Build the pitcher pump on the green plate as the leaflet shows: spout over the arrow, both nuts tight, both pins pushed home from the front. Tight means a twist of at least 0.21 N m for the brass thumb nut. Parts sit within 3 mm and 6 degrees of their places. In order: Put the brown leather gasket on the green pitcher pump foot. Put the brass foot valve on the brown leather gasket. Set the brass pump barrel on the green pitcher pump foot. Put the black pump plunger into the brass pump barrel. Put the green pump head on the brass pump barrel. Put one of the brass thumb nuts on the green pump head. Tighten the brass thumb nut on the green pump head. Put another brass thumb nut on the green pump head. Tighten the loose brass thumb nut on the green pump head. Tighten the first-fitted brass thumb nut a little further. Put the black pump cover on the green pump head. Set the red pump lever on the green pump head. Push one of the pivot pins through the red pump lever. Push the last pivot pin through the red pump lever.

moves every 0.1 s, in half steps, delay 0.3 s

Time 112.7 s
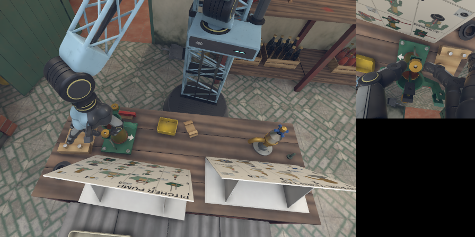C560 R441648321499600500401499489036t500469675i530618662m500528678r470618663e510517390

R479500461
R466502459t500501500
R456502477t500503500
R450500503
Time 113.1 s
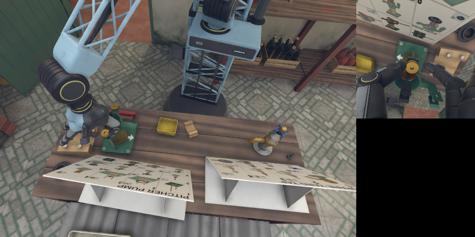C560 R439648317499600500401500488039t500466676i530624657m500529678r470624657e508520388

R454498522t500503500
R466500543t500504500
R482502560500498500500
R510502558
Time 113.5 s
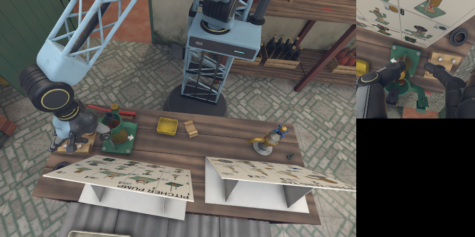C560 R430648314499600500401499489037t500468676i530624657m500529678r470624657e503525386

R532500544t500497501
R545500522t500496500
R550500502
R547502476t500494501
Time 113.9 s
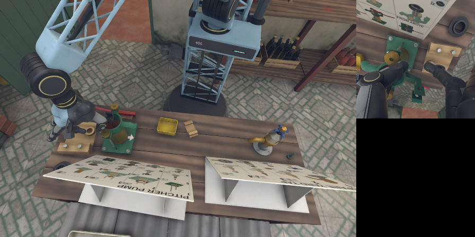C560 R430648325499600500401499488032t500473675i530624657m500529678r470624657e504520392

R536500457
R516500443t500496501
R492500443
R470500457t500502499
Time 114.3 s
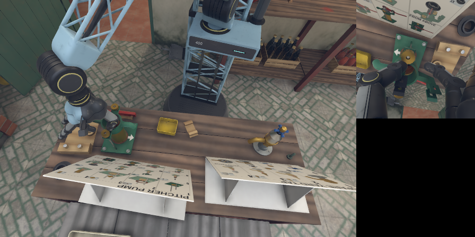C560 R438648323499600500401499488039t500466676i530624657m500529678r470624657e508518391

R457500475t500503499
R453502502t500504499
R456500523t500504499
R468500544t500505499
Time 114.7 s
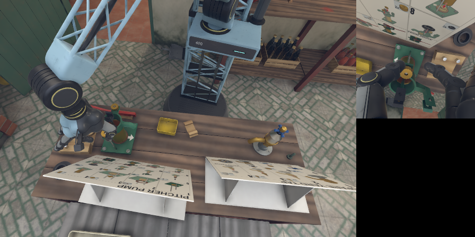C560 R434648314500600501401500488040t500465676i530624657m500529678r470624657e506524386

R484500561
R510502558
R531502546t500497501
R544500523t500497501
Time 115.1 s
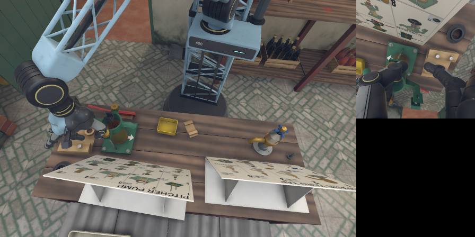C560 R427648320500600500401500489033t500473675i530624657m500529678r470624657e502523389

R552500503t500495501
R547500476t500496501
R536502457t500495501
R514500443t500497501
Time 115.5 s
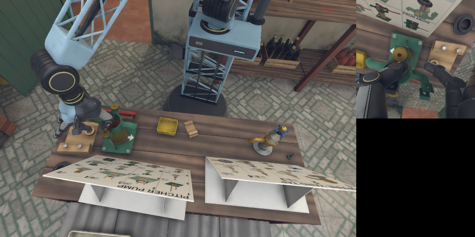C560 R434648326499600500401499488033t500472675i530624657m500529678r470624657e506517393

R492500443
R469500458t500502500
R458500477t500503500
R453500502t500504499
